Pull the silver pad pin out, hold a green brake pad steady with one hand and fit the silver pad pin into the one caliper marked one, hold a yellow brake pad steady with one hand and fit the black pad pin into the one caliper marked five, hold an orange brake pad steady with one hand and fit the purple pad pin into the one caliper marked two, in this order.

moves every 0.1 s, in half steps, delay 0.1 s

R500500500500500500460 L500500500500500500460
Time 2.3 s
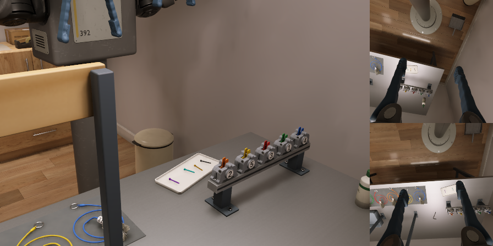C524 R447542450500600500571500570124e376498412 L493527519500600500571500570124e546487579

R523512491499500498460 L518514483499500498460
R556528481495502496460 L544536453495502496460
R587546470491502493500 L570554426494502494500
R602552465490504492460 L584564413490504492460
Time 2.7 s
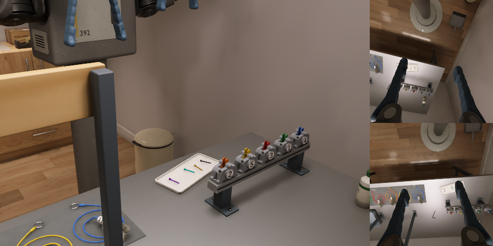C524 R452545448501600499572500570110e378499412 L498531515501600499571500570110e547488579

R606554463489504490460 L585564412490504492460
R606554463489504490460 L585566412489504490460
R608556462489502490460 L587566411489504490460
R606554463491502489460 L585566412489504490460
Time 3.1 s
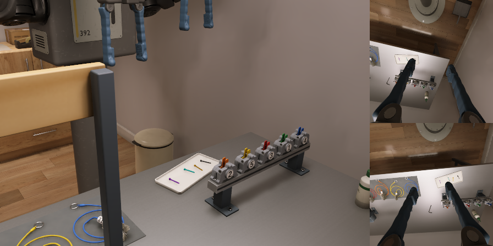C524 R468553443505600494573501568073e390502412 L510541502504600495573500569083e549493575

R606554463491502489472 L585566412488504491460
R606554463489504490500e572536511 L585566412488502491474
R608554462489504490500 L584566411489502490500
R609554464489504490500 L586566410489504490500
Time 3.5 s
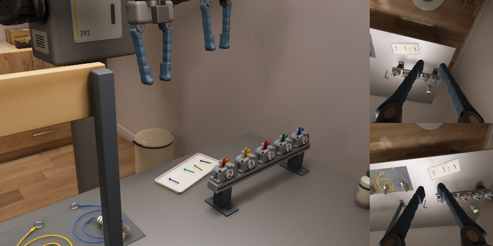C524 R488563436510599488574501567023e403507413 L527553485509599489574501567030e550499570

R608554462489502490500 L586566410489504490500
R606554463489502490500 L587566411488504491500e502550457
R606554463488502488500 L585566412488504491500e500552453
R606554463488504488500 L584566411489504490500e497552451
